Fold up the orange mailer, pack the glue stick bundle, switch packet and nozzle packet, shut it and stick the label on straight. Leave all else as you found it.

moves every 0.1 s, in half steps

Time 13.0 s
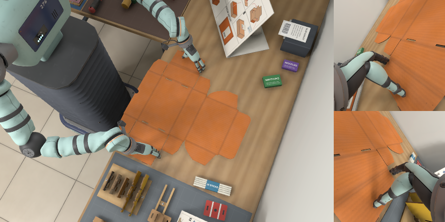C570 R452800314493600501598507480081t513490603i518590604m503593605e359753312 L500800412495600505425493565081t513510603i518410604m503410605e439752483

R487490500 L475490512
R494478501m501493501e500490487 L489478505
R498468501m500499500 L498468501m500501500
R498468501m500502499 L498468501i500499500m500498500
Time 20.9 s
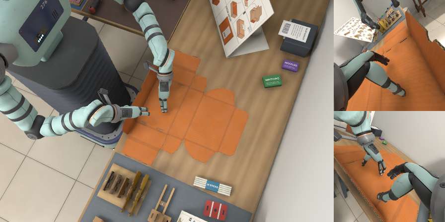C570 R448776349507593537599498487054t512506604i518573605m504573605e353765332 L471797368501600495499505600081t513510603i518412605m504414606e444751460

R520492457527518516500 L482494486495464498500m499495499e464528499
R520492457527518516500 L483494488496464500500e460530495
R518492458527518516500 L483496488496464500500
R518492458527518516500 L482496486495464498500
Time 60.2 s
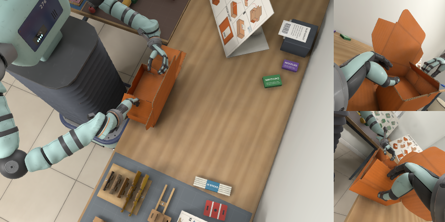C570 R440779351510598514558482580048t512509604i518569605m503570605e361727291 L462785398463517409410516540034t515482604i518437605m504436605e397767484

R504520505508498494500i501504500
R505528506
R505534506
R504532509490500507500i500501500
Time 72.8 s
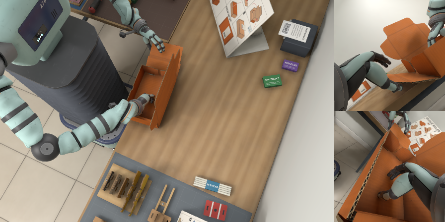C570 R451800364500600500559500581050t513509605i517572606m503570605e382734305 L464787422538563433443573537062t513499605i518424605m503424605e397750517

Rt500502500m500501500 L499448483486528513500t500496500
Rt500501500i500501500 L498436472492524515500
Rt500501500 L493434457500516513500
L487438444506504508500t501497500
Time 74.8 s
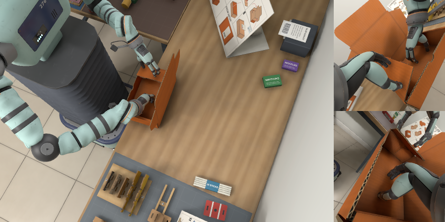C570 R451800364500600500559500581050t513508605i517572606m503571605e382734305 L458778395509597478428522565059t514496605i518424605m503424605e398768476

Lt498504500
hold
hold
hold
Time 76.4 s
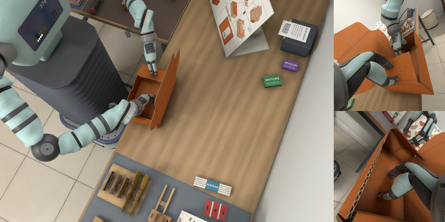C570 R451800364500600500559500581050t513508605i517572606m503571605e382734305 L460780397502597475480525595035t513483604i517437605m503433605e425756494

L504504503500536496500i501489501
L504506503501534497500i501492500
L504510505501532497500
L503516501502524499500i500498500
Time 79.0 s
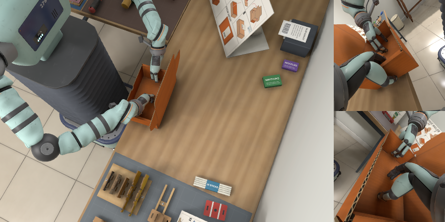C570 R451800364500600500559500581051t512507605i517571606m503571605e381734305 L463798399502600496512503599017t513475603i519448603m503443603e436752488

L499496498497498484500i498519493e478514506
L496496497496498482500t504465481i495517493m501510497
L496494497496496482500t505468482i493515494m500508498
L499494498496496482500i495517492m500509497
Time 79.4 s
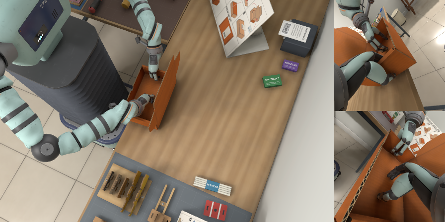C570 R451800363500600501559499581052t512506605i517569605m503571605e381734305 L463798399515599494510504599004t513468602i521454602m504449603e432754490

L499494498496498482500t506467480i495518491m500511496
L500494500496498482500i496520490m500512495
L501494502493498481500
L501494502493496481500
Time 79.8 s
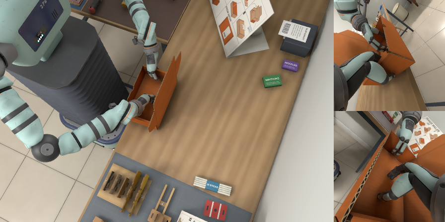C570 R451800363500600501559499581052t512506605i517571605m503571605e381734305 L464798399527596491510507599004t511468602i518454604m504449604e427756492

Rt501502500 L502494504496496482500
Rt501503500i501500500 L502494504496496482500m501513493
L502494504495496480500
Rt500502500 L501494506496496482500
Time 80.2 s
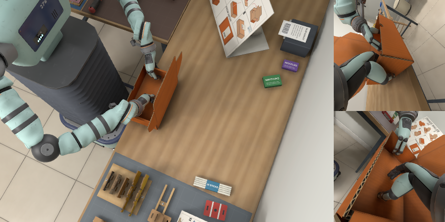C570 R451800363500600501559499581052t513508605i517573605m503572605e381734305 L464798399540591488508509599004t510467602i518454604m505448604e421758494

Rt500501500i501500500 L501494506497498488500
L501494506497498495500t509468481m499514492
hold
Rt500499500
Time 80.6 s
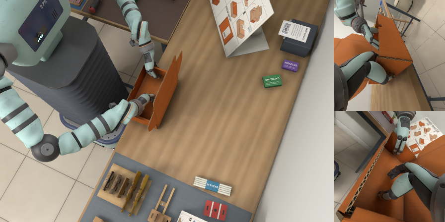C570 R451800364500600501559499581051t513510604i517574605m503573605e381734305 L464798400544589487507511599004t510467602i518454604m505448604e418759495

hold
L501494502t510468480i499520489m500515491
L501496502499500498500t510470483i499518491
Rt500498500 L500500500492500497500t509477488i499513494m499512493
L499508498488498497500t508483493i499509497m497509495
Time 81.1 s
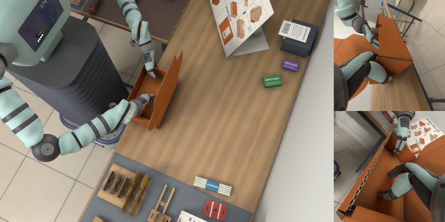C570 R451800364500600500559500581051t513510604i517574605m503573605e381734305 L465798400545588484507514599004t511468603i517454604m507449603e418759495

L496512497t508490497i500503499m496506497
L497518499t507493498i500501500m498504498
L499524498500500500500t507494498i500499500m499502499
L499524498t506496499m500501500
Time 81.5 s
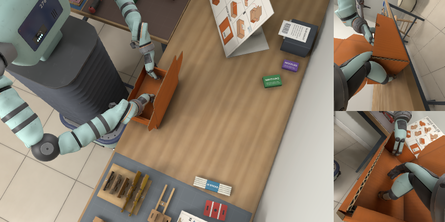C570 R451800364500600500559500581050t513510604i517574605m503572605e382734305 L465800400546587482507517598007t511470603i517453604m504449603e416759495

Lt502496499m500499501
Lt502496499
Lt502497499m500499501
Li501499501
R496506497 L500514500t503494498i500501500m500501500
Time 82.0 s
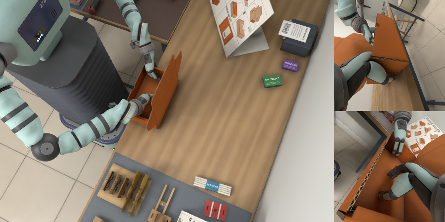C570 R451800364500600500559500581050t513510604i517574605m503572605e382734305 L464800400545587482507517598008t510471603i517453604m504447604e416759495

R496492497t500497500i501500500m500500501 L510506498500506500500t504481493i500509497m500505498
R498474496t500494500i500501500m500502500 L518498496500512500500t506469484i499517492m500510496
R507444497500502500500t500494500i500502500m500504500 L516494497t507464478i499521488m500512494
R512426497500504500500i500502500 L508494498499504498500t508465478i498522487m500513494
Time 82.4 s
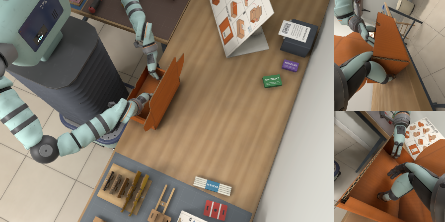C570 R451795363500600500559500581056t513505604i518574605m503574605e382731303 L467800399544587480512517598004t510468603i519455604m504448604e422757496

R520422495500506500500 L506494499499504498500t507470483i498518490m500512495
R527426492500508500500i500501500 L512494497500504500500t506475488i498515493m501510496
R524442491500508500500 L517496494500506500500
R519462493500506500500 L517498494500506500500t507471484i499517491m501511495
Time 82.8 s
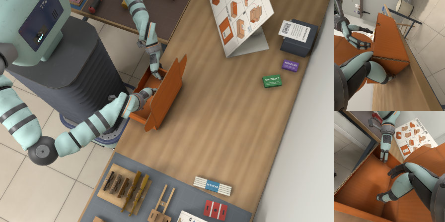C570 R457780361500600500564500577060t513503604i518576605m503576605e385723300 L470799398544587478515517597004t510469603i519455604m504448605e427754496

R509480496 L510498498t506474487i497514493m500510496
R502490499
L498496501
hold
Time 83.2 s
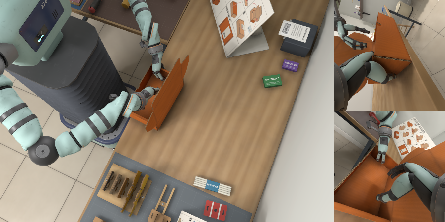C570 R458777361500600500564500576060t513503604i518576605m503576605e386722300 L472800398543587478517517597004t512470604i523457603m504449605e429753496

Lt504471485i493513493
hold
R497500499 Lt505473486
L499496503
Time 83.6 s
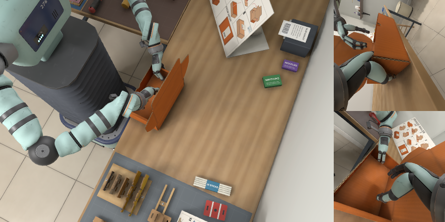C570 R458778361500600500564500577060t513503604i518576605m503576605e386722300 L472800398543587478517517597004t510469603i519455604m503449605e429753495

hold
hold
hold
L497498499 B503499500
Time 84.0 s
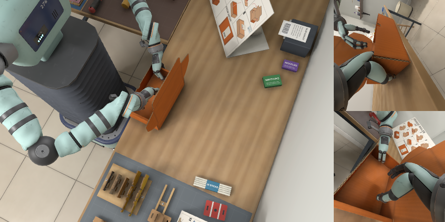C570 R458778361500600500564500577060t513503604i518576605m503576605e386722300 L472799398543587478517516597004t510469603i518455604m503449605e429753496

B513497500
B527493500
Lt507471485i498516492m501510495 B540490500
Lt508468482i498518490m501511494 B549488500
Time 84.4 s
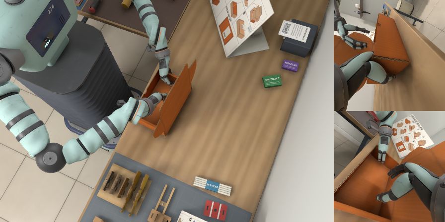C570 R468777352500600500564500576060t513503604i518576605m503576605e395722293 L482799389544587478517517597004t510469603i518455604m504449605e438753488

Lt508467481i498519489m501512494 B554486500
B555486500
Lt509465479i499521488 B552487500
Lt510464477i499521487m500513494 B545489500
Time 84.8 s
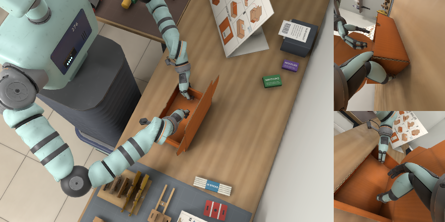C570 R488778336500600500564500577060t513503604i518576605m503576605e413722277 L501800373543588478517516597004t510469603i517455604m505449604e456753473

L494494505 B534491500
B521495499
R492494506
hold
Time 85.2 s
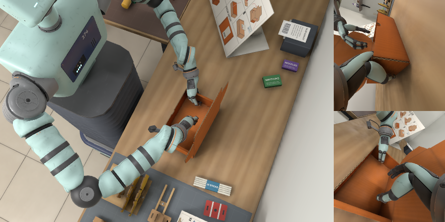C570 R494778331500600500565500576060t513503604i518576605m503576605e421722270 L508800368543588478517516597003t510469603i517455604m506450604e464753467

hold
hold
hold
hold
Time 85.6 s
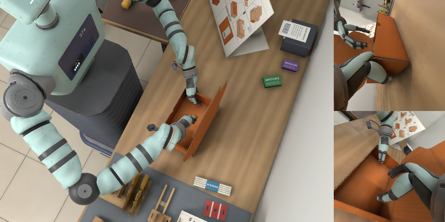C570 R493778332500600500564500576060t513503604i518576605m503576605e421722271 L507800369543587478517517597003t510469603i517455604m506450604e464753467

hold
hold
R486494480498498496500 Lt510466480i499520489m498511494
R478496453497494495500t500496500i500504500m500504500 Lt505484494i500509496m499505498
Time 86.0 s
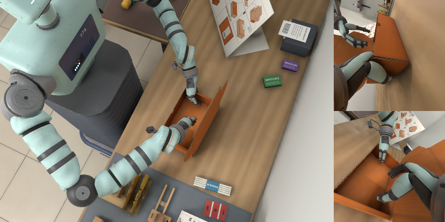C570 R492777328502600499564500577060t513503604i518576605m503576605e420722270 L507800369543587478517517597004t510469603i517455604m505450604e464753467

R469496426497492493500 Lt500501500i500499500m501500500
R462496407497490493500t500496500i500504500 L499494498m501499500
R460494402496488491500 L499478498500500500500t500501500i499498500m501498500
R459494404496490491500 L499460498502502504500t500501500i500498500m500498500
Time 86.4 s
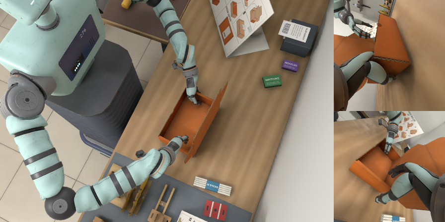C570 R484777308509600497557498582068t513499604i518580605m503580605e406718261 L507797369543588478517516597009t510472604i517453604m506448605e465753467

R459494404496490491500 L502442499507508510500t500502499i500496500m501496500
R461494404496490491500 L505430497513512518500t502511500i500488501m500490500
R461496404496488491500 L512426501516510524500t502516500i500481500m499485500
R464496406495488489500 L517430507515506526500t502519501i500479501m498482501
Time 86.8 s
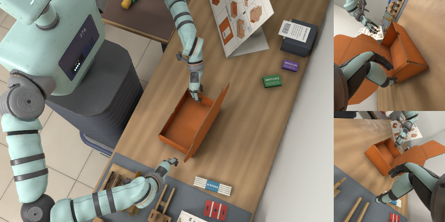C570 R476776287516599495550496587069t513499604i518580605m503580605e392715256 L509783369529594484522510597032t511483604i518439605m506436605e478743467

R483494417495488489500 L525448524509490523500t502519501i500480501m498481501
R506492433495488489500 L531468541502474514500t501519500i500482500m498481500
R541490465493488490500 L532482549500468509500t501519499i500485500m499483499
R572490492493488490500 L531492552496464506500t500514498i500490499e478498533
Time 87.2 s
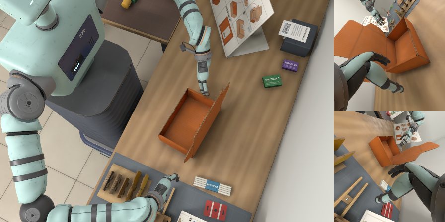C570 R481775275525597494541495591069t513499604i518580605m503580605e390716256 L515777377521597490502509600077t512505604i518417605m504414605e482735471

R592490512495488489500 L531496552495462504500i500492499m500494500e474504530
R600490523495490489500 L532496549497464504500e477502526
R601490527492490488500 L532494544497464504500
R597490527492490488500 L533494542497464504500
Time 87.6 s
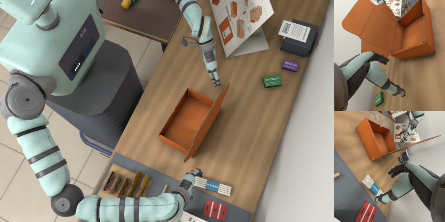C570 R500774278532595493534495594069t513499604i518580605m503580605e409720263 L521776386520598493477512597081t512510603i518411604m504410605e476736478

R580490524494492492500 L535496536498464505500
R558492519495496494500 L539494530498462505500
R532494511497498495500 L542494522497462504500
L543494515497464504500
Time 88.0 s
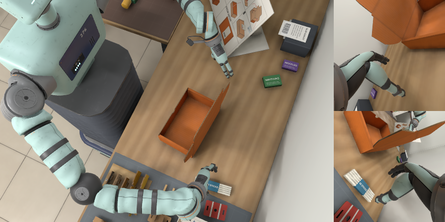C570 R514773282537593493529496596069t513499604i518580605m503580605e422721271 L532776394517598497448512584081t512510603i518411604m504410605e474737478

L545492510497464504500
L548492504499464503500
L553494499499464503500
L555494494497464504500
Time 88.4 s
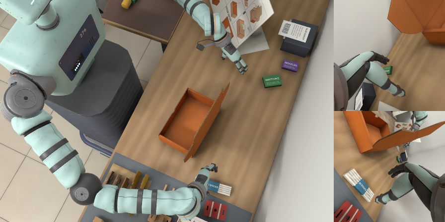C570 R514773282537593492529496596069t513499604i518580605m503580605e422721271 L543775395514599499426511567081t512510603i518411604m504410605e477740472

L556492491497464504500
L556492491499462503500
L555492489498462501500
L555492489496464502500
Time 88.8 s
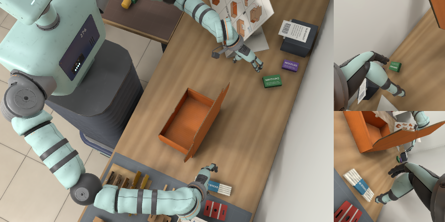C570 R514773282537593492529496596069t513499604i518580605m503580605e422721271 L554774393511599501412510546081t512510603i518411604m504410605e482742461

L556492491497464504500
L556492491497464504500
L555492489499464503500
L555492489499464503500
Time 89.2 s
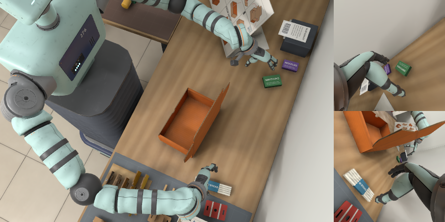C570 R514773282537593492529496596069t513499604i518580605m503580605e422721271 L569774391507600501401506516081t512510603i518411604m504410605e488741448

L556492491499464503500
L554492492496464502500
L545492492498470501500
L532492493500478500500
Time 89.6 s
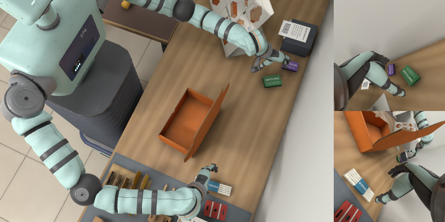C570 R514773282537593492529496596069t513499604i518580605m503580605e422721271 L580773389504600500400504491081t512510603i518411604m504410605e494734434

L514494498500490500500
hold
hold
hold
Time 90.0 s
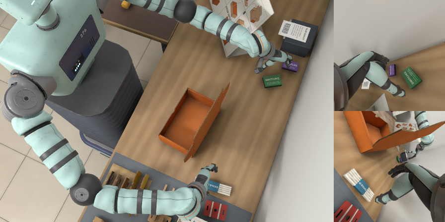C570 R514773282537593492529496596069t513499604i518580605m503580605e422721271 L581773389504600500401504489081t512510603i518411604m504410605e495733431

hold
R498496501
R498494501
hold
L498496501
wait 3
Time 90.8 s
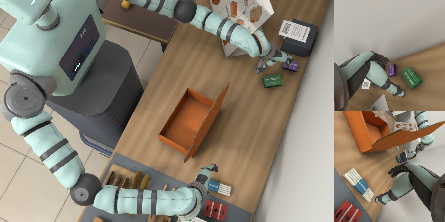C570 R514773282537593492529496596069t513499604i518580605m503580605e422720271 L581773389504600500401504489081t512510603i518411604m504410605e495732431

R498506501e506518508 L498506501e498512486
R496524502e505550511 L498526501e494540478
R496544502501500502500e505574511 L497544499501500502500e492562475
R500550500e506580508 L497550499e494572474
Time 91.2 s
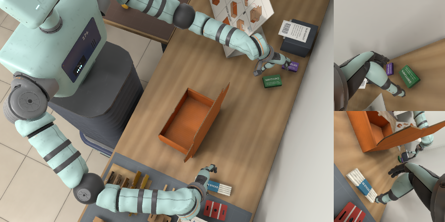C570 R514778282537593493529496596069t513499604i518580605m503580605e422730272 L581779389503600500401503489081t512510603i518411604m504410605e494740428

R500548500e504576505 L500546500e492572475
R499538503e502568499 L498536501e492568475
R496522502e501558493 L496522502e493566472
R496502502499500498500e501540493 L496504502501498497500e494548469
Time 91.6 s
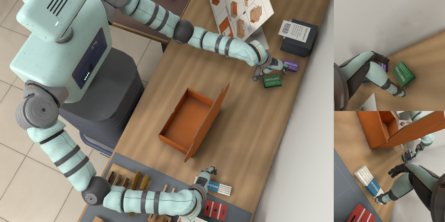C570 R514788282536593493529496596069t513499604i518580605m503580605e422745271 L581788389502600500401503489081t512510603i518411604m504410605e492757422

L498492501e497518479
Le500496491
hold
hold
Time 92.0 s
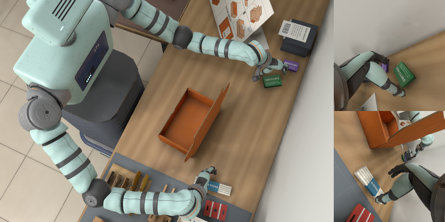C570 R514787282537593492529496596069t513499604i518580605m503580605e421747271 L581787389504600501401504488081t512510603i518411604m504410605e491759420

hold
hold
hold
hold
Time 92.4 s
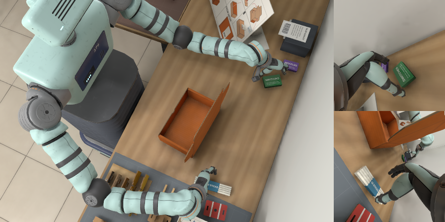C570 R514788282537593492529496596069t513499604i518580605m503580605e421747271 L581788389504600501401504488081t512510603i518411604m504410605e491759420

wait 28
R498496501
R500500500t500505500i500496500m500496500 L500500500
R505514497t500506500i500495500m500495500 L505514497
R512528497t500506500m500495500 L511528495
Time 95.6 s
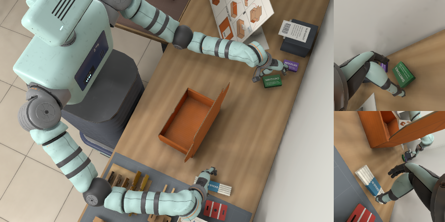C570 R515789281537593493529496596063t513502604i518577605m503577605e422748272 L582789389503600501401504488081t512510603i518411604m504410605e492759420

R512540497498502501500t500506500i500496500m500495500 L511538495
R508542498t500506500i500495500m500495500 L507542497
R502538499t500505500m500495500 L502538499
R498528501t500505500i500495500m500495500 L498528501
